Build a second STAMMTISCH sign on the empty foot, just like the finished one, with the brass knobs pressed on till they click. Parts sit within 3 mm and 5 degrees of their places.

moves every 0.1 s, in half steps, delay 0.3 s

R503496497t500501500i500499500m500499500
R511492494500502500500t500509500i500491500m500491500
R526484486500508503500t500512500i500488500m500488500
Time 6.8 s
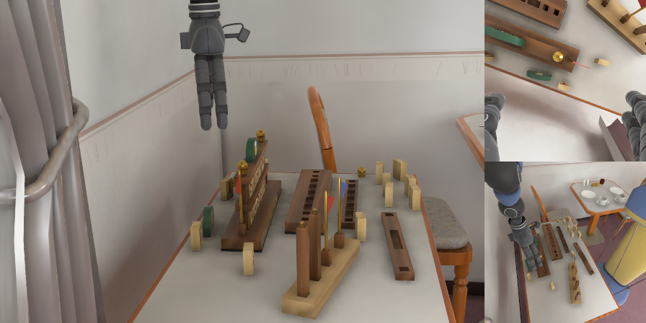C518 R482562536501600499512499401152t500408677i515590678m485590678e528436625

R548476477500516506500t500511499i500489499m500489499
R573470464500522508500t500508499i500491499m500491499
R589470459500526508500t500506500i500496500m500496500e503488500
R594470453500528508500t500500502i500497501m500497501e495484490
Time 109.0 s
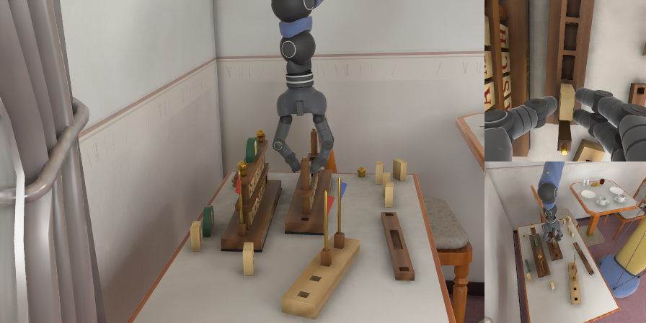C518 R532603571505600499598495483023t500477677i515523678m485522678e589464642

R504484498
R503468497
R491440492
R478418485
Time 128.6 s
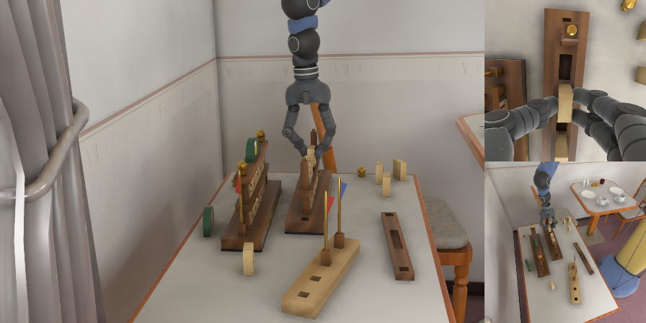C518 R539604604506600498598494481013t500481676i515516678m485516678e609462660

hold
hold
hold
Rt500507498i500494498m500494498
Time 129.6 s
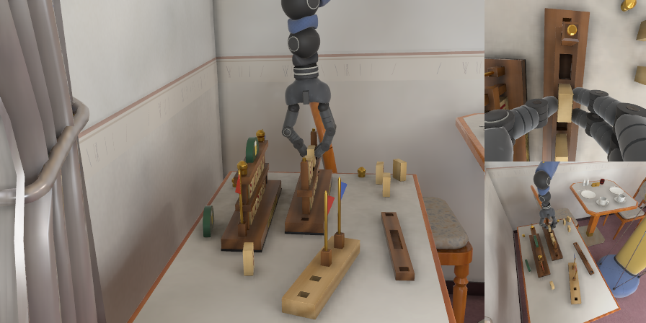C518 R539604604506600498598494481015t500480676i515517679m485518679e609462660

hold
hold
hold
R503488500
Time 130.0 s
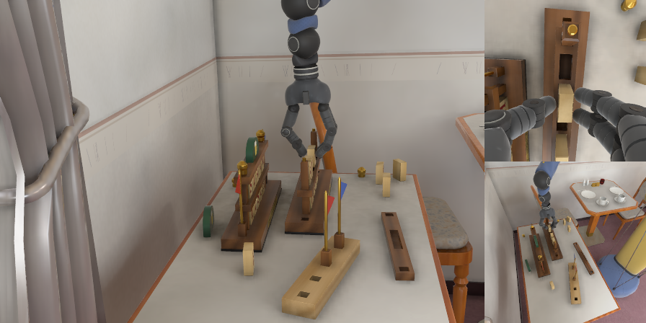C518 R539604604506600498598494481023t500476676i515522679m485522679e609462660

R503472500
R511456502500498500500
R524442506500496500500
R545448516500492500500
R571470526500486500500
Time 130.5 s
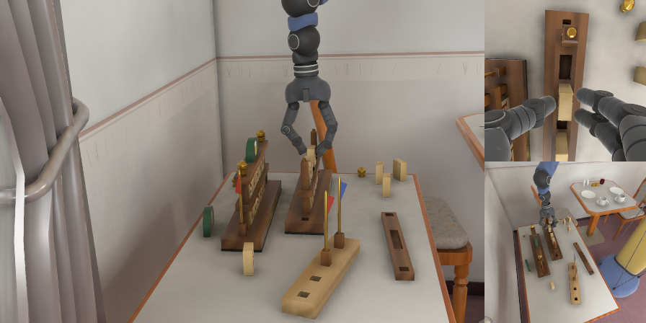C518 R539602604506600498598494481025t500476676i515523679m485523679e610461661

R588498534500482500500e573498542
R595518538500478500500
R597528539500476500500
R598532541501474501500
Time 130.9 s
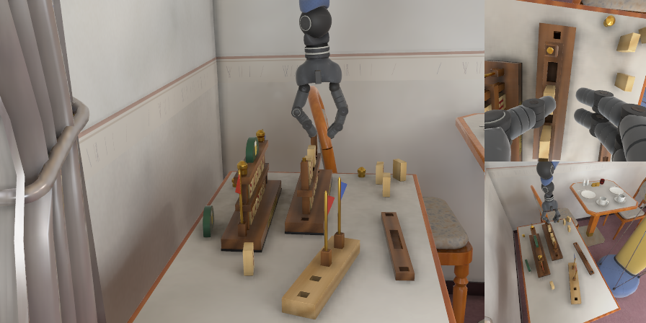C518 R548592608505600499599495487025t500476676i515523679m485523679e621458668

R598532538501474501500
R598530538500474500500
R599530539499476501500
R599532539499478501500
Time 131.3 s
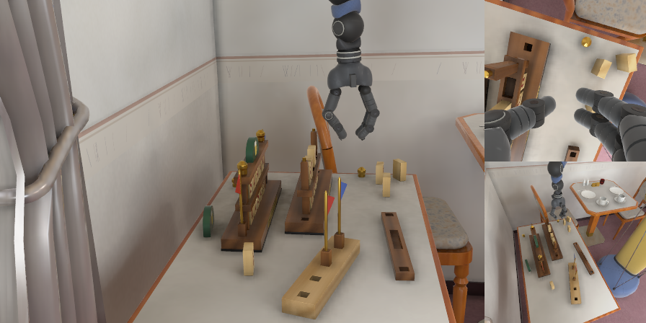C518 R566597616504600499600496502025t500476676i515523679m485523679e639461677

R591532537500480500500
R574534529500484500500
R552536520500490500500
R527532509
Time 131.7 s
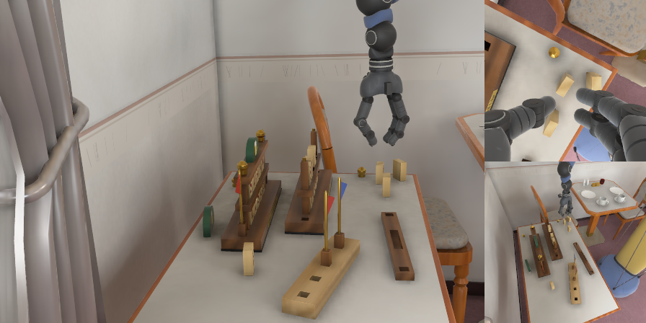C518 R590606626503600500597497523025t500476676i515523679m485523679e660464683

R510520501
hold
hold
hold
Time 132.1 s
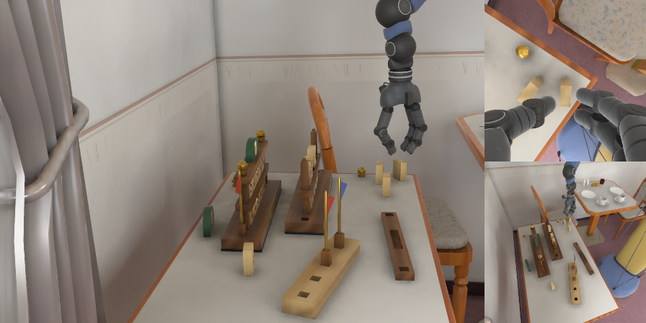C518 R602614631503600500595497531025t500476676i515523679m485523679e668464685

R501506499
R500518497501498501500
R501528496
R501532496
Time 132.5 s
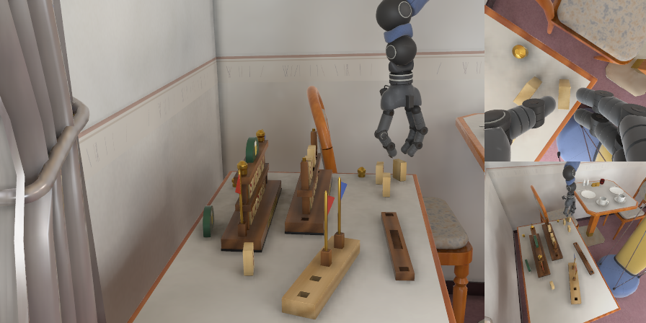C518 R602615631503600500595497531025t500476676i515523679m485523679e669465685

R503526500
R501514499
R503504497
hold
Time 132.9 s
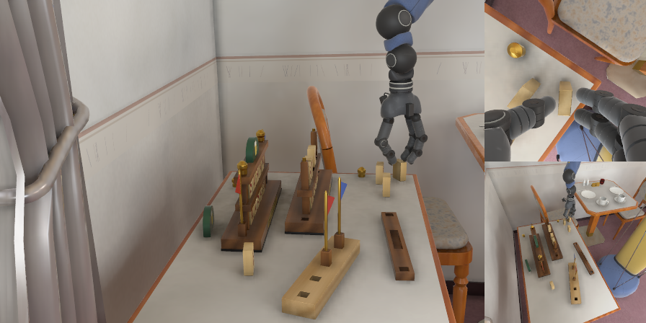C518 R602621631503600501595497532025t500476676i515523679m485523679e664466684

hold
Rt500504500i500494499m500494499
hold
Rt500504501i500494500m500494500
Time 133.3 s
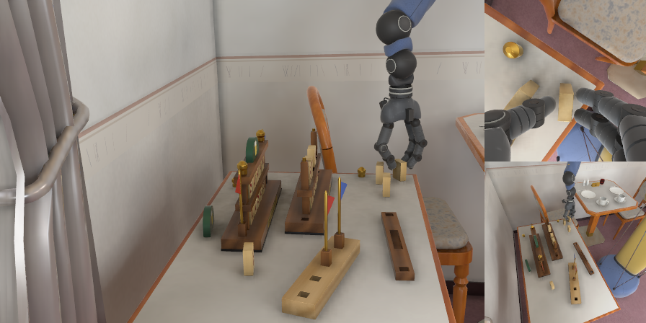C518 R602623631502600501595497532025t500476676i515523679m485523679e662466684

Rt500504500i500495500m500495500
Rt500499500i500499500m500499500
Rt500506497i500496498m500496498
Rt500512495i500492496m500492496
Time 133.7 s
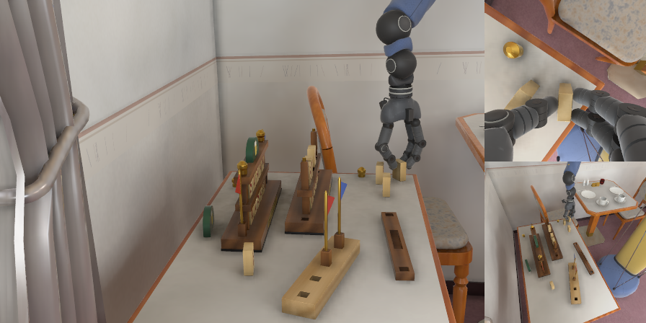C518 R602623631502600501595498532016t500480677i515518678m485518678e662466684

Rt500516494i500489496m500489496
R501486499t500515494
R501468499m500489496
R493442496499504501500i500489496
R477418493500508500500
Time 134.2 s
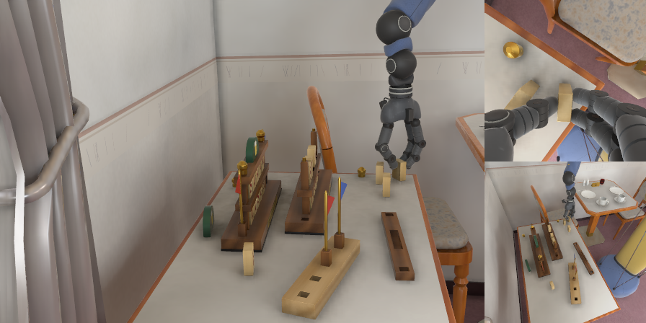C518 R602623631502600501595498532013t500481676i515517677m485517677e662466684

R457408488500514500500
R435414482500518500500
R421424477501520499500
R412432474501522499500
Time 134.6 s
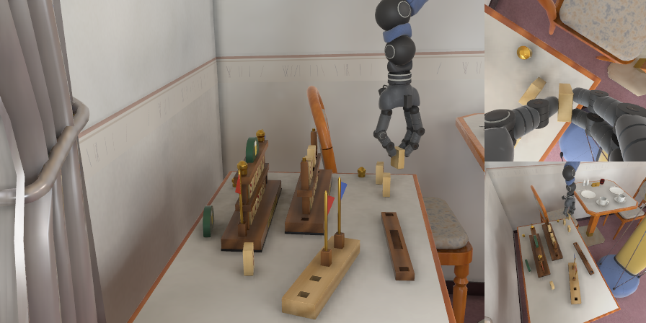C518 R599612630502600500596498529013t500482676i515517678m485517678e668464685

R411436476501524499500
R411436476500526500500
R410438474500526500500
R410442474500524500500
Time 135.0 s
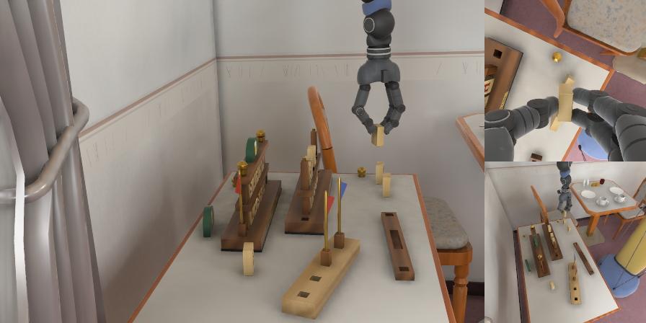C518 R583596626502600500599498515013t500482676i515517678m485517678e660463683

R410452474500522500500
R411466476500518500500
R421492477501514501500e425490469
R434520480501512501500
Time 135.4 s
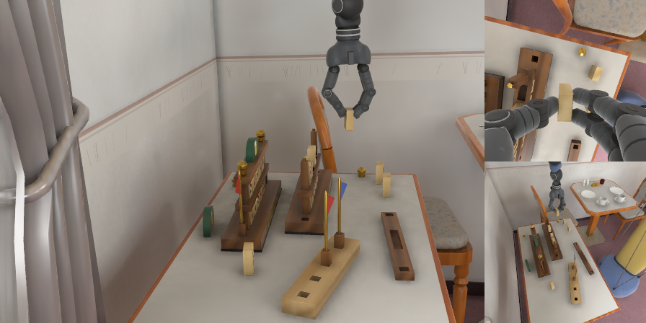C518 R563583621502600499600498495013t500482676i515517678m485517678e645461679

R454544485501510501500
R477564493
R491562498
R500544497
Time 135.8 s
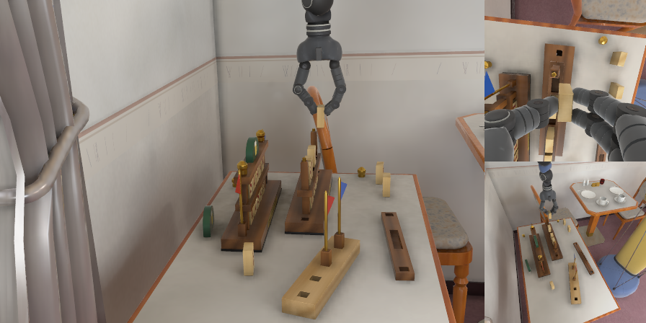C518 R545581617503600499599497483013t500482676i515517678m485517678e629460672

R504524498
hold
hold
hold
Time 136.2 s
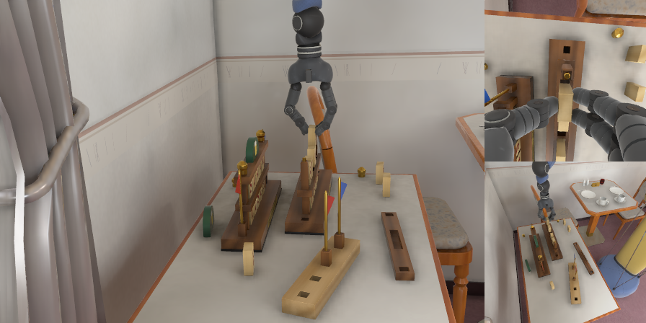C518 R541593616503600499598497481013t500482676i515517678m485517678e622464668

hold
hold
hold
hold
R504498498
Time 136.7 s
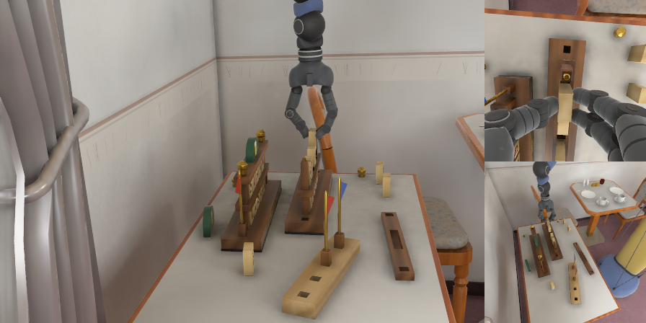C518 R541596616502600499598498481013t500482676i515517678m485517678e622464668

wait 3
R501498499499500499500
R499502499500500494500
R499506499501500493500
R498508496500500494500
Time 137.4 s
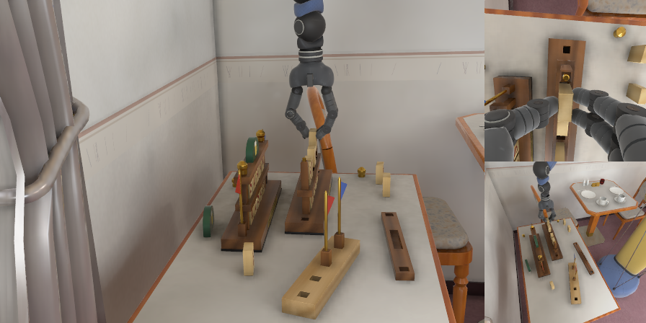C518 R541596616502600499598498481013t500482676i515517678m485517678e623464668

R500508497
R503506500
R504504498500500500500
R504504498
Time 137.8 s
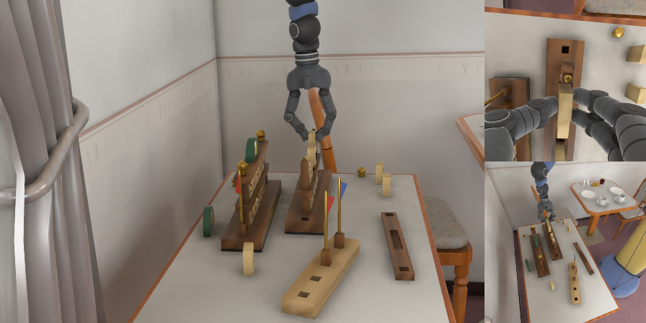C518 R541598616506600499598493481013t500482676i515517678m485517678e619465666

R503506497
R503506497
R501506499
R501506499e491500495
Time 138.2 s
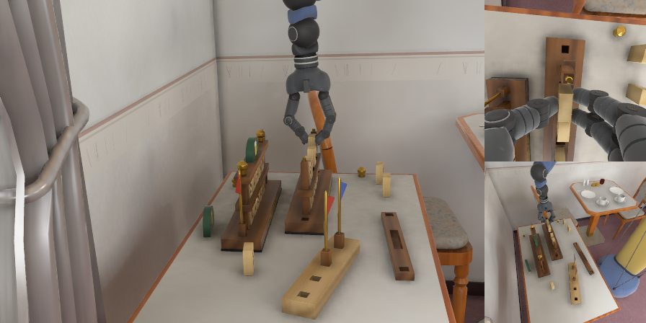C518 R541599616507600499598493481013t500482676i515517678m485517678e619466666

R503506497
R503504497500500500500
R504506498
R504506498
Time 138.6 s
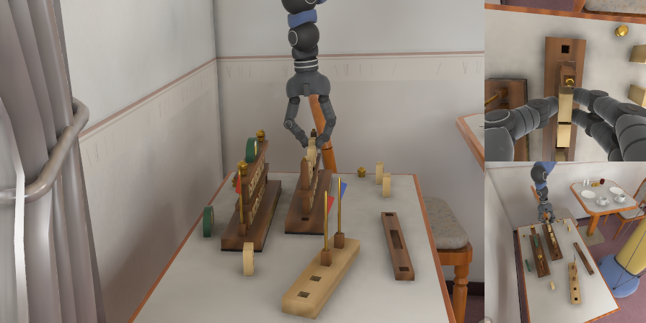C518 R541602616507600499598493481013t500482676i515517678m485517678e618466666

hold
hold
R501498499
hold
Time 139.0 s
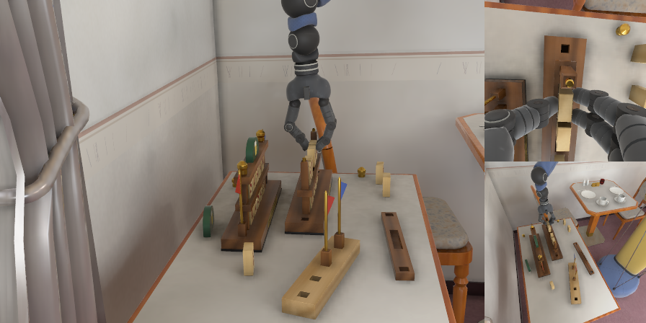C518 R541604616507600499598493481013t500482676i515517678m485517678e617467665

Rt500509497i500492497m500492497
Rt500503499i500497499m500498499
Rt500499500i500501500m500501500
Rt500498500i500502500m500502500
Rt500497500i500503500m500503500
Rt500496500i500505500m500505500
Rt500495500i500505500m500505500
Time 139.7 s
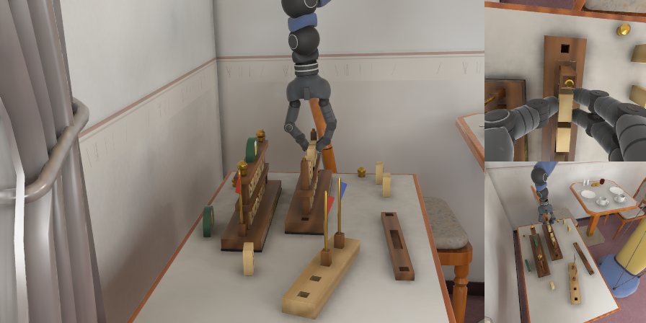C518 R541604616507600499598493481015t500481676i515518678m485518678e617467665

hold
hold
hold
R503492497
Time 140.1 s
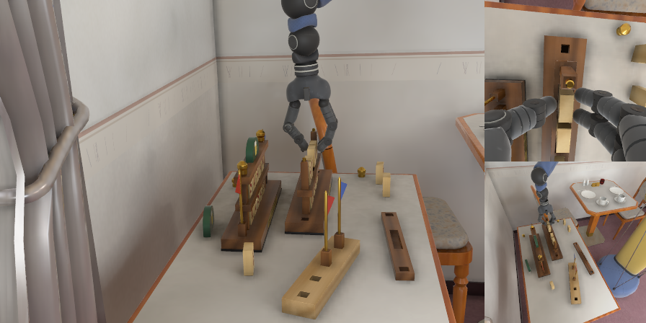C518 R541604616507600499598493481024t500476676i515522678m485523678e617467665

R503478497
R506462497
R518452495
R538452488
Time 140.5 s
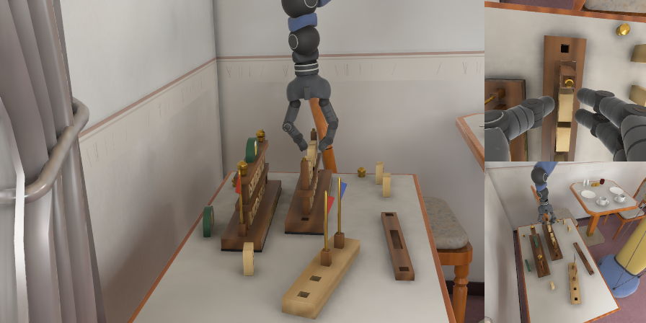C518 R541603616507600499598493481028t500474676i515524678m485524678e617467665

R560470482501502501500
R580490475500502503500
R594508472
R598516470500502503500e551504525
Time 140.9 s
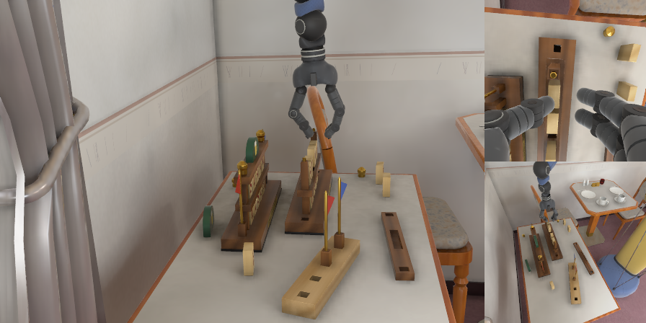C518 R545595615507600499598493481028t500474676i515524678m485524678e622464668

R598520470e548504522
R595524470499502501500e543508518
R587536473e532508513
R571544478499500501500e520514505
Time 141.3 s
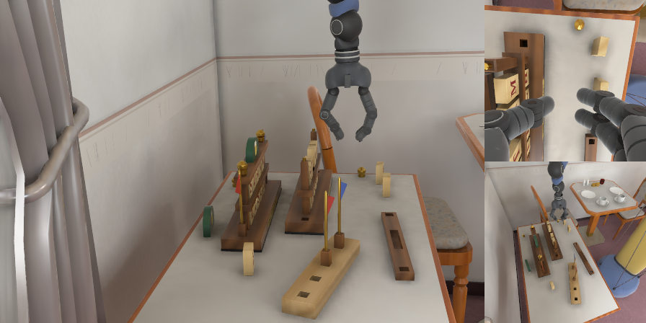C518 R566597608504600499598496480028t500474676i515524678m485524678e633465674

R549552485
R531556490500502500500
R517544494
R508526497
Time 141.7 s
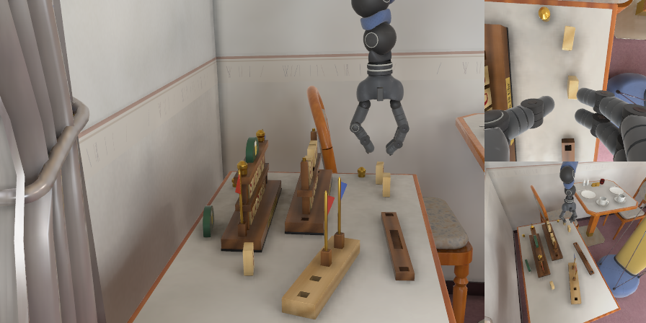C518 R583605603503600499598497479028t500474676i515524678m485524678e640466677

R504510498
hold
hold
hold
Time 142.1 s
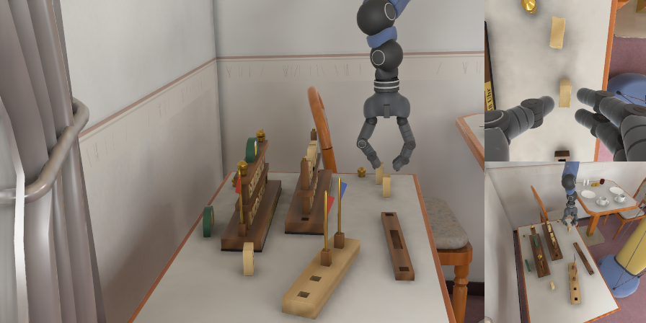C518 R586614603503600499598497478028t500474676i515524678m485524678e638470676

hold
hold
R500498497
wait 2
R501498499
